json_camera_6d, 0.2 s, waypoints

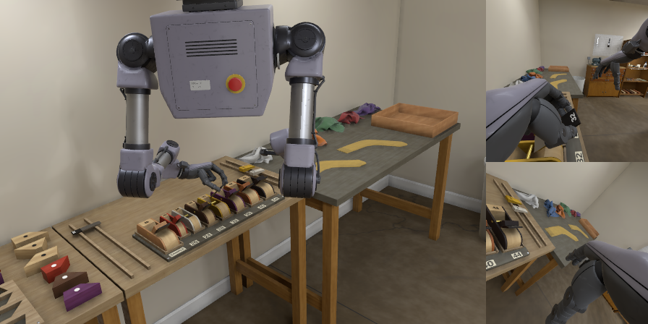R 197 54 1591, 20 88 43, 41 -48 78, 96, tips 15 -12 123, 26 105 124, 5 106 125, -16 106 122, -40 102 103. L -81 85 1599, 71 70 6, -52 58 -63, 25, tips 14 -27 124, 22 -66 126, 5 -67 125, -12 -43 55, -28 -40 51. Base. Camera 1698, -6 -92 -39
{"right": {"position": [0.197, 0.054, 1.591], "rotation": [-0.889, -0.023, 0.457, 0.412, -0.476, 0.777], "gripper": 0.096, "thumb": [0.015, -0.012, 0.123], "index": [0.026, 0.105, 0.124], "middle": [0.005, 0.106, 0.125], "ring": [-0.016, 0.106, 0.122], "little": [-0.040, 0.102, 0.103]}, "left": {"position": [-0.081, 0.085, 1.599], "rotation": [0.480, -0.419, -0.771, -0.516, 0.576, -0.634], "gripper": 0.025, "thumb": [0.014, -0.027, 0.124], "index": [0.022, -0.066, 0.126], "middle": [0.005, -0.067, 0.125], "ring": [-0.012, -0.043, 0.055], "little": [-0.028, -0.040, 0.051]}, "base": [0.000, 0.000, 0.000]}

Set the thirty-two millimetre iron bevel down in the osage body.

{"right": {"position": [0.197, 0.054, 1.591], "rotation": [-0.890, -0.024, 0.456, 0.411, -0.476, 0.778], "gripper": 0.096, "thumb": [0.015, -0.012, 0.123], "index": [0.026, 0.105, 0.124], "middle": [0.005, 0.106, 0.125], "ring": [-0.016, 0.106, 0.122], "little": [-0.040, 0.102, 0.103]}, "left": {"position": [-0.068, 0.096, 1.610], "rotation": [0.499, -0.455, -0.737, -0.442, 0.598, -0.668], "gripper": 0.010, "thumb": [0.022, -0.077, 0.095], "index": [0.020, -0.038, 0.113], "middle": [0.005, -0.043, 0.113], "ring": [-0.012, -0.042, 0.056], "little": [-0.027, -0.040, 0.051]}, "base": [0.000, 0.000, 0.000]}
